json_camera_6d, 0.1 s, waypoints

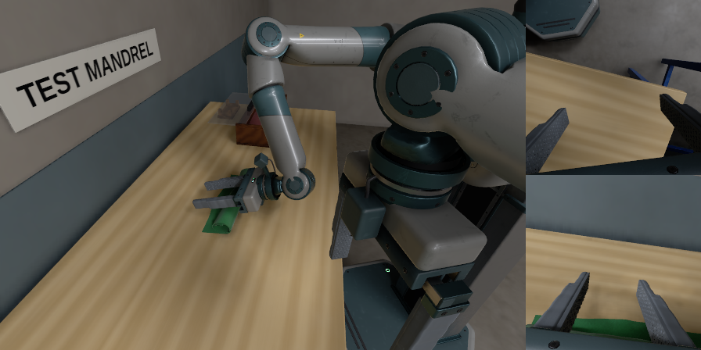R -156 52 751, -93 13 35, 22 -57 79, 66. L 120 144 333, 0 82 58, 20 57 -80, 128. Base. Camera 519, 0 -82 -58
{"right": {"position": [-0.156, 0.052, 0.751], "rotation": [-0.300, -0.814, -0.497, 0.224, -0.567, 0.793], "gripper": 0.066}, "left": {"position": [0.120, 0.144, 0.333], "rotation": [0.980, -0.113, 0.164, 0.200, 0.567, -0.799], "gripper": 0.128}, "base": [0.000, 0.000, 0.000]}

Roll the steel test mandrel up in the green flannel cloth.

{"right": {"position": [-0.082, 0.024, 0.747], "rotation": [-0.311, -0.812, -0.493, 0.219, -0.566, 0.794], "gripper": 0.090}, "left": {"position": [0.121, 0.144, 0.333], "rotation": [0.980, -0.112, 0.165, 0.200, 0.566, -0.800], "gripper": 0.128}, "base": [0.000, 0.000, -0.001]}
